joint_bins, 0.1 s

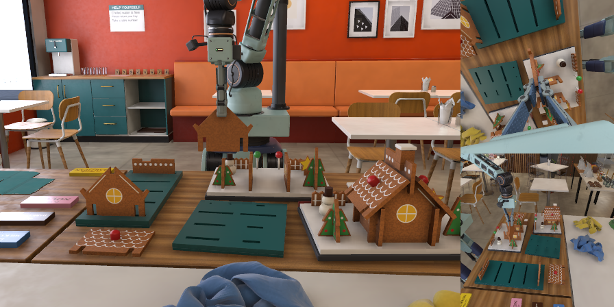R joints -42 27 -63 102 26 67 63, 486 -50 236, 1 0 -100, -100 2 -1, 7. Torso joints 352. Base. Camera 1571 31 382, -97 -5 -24, -5 100 -1

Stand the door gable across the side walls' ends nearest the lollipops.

109 121 122 137 124 124 140 0 128 128 128 128
